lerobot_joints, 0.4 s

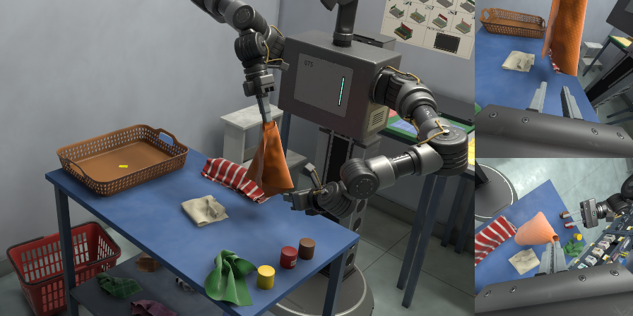R joints 128 13 -104 106 -45 25 -140, 468 44 336, 6 45 -89, 36 82 44, 2. L joints 90 48 -105 89 -39 56 41, 506 193 159, -30 -84 -46, -94 34 0, 29. Torso joints 703. Base. Camera 1591 918 947, -67 -58 -47, -68 73 7
{"right_j1.pos": 127.6, "right_j2.pos": 13.2, "right_j3.pos": -104.2, "right_j4.pos": 106.2, "right_j5.pos": -44.7, "right_j6.pos": 24.9, "right_j7.pos": -140.3, "right_grip.pos": 2, "left_j1.pos": 89.9, "left_j2.pos": 47.7, "left_j3.pos": -105.5, "left_j4.pos": 89.0, "left_j5.pos": -39.1, "left_j6.pos": 56.0, "left_j7.pos": 40.8, "left_grip.pos": 26, "t1.pos": 703.2, "forward.pos": 0.0, "left.pos": 0.0, "turn_left.pos": 0.0}

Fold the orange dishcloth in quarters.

{"right_j1.pos": 127.6, "right_j2.pos": 13.2, "right_j3.pos": -104.2, "right_j4.pos": 106.2, "right_j5.pos": -44.7, "right_j6.pos": 24.9, "right_j7.pos": -140.3, "right_grip.pos": 0, "left_j1.pos": 81.7, "left_j2.pos": 43.8, "left_j3.pos": -99.6, "left_j4.pos": 86.2, "left_j5.pos": -33.1, "left_j6.pos": 52.3, "left_j7.pos": 45.2, "left_grip.pos": 26, "t1.pos": 703.2, "forward.pos": 0.0, "left.pos": 0.0, "turn_left.pos": 0.0}
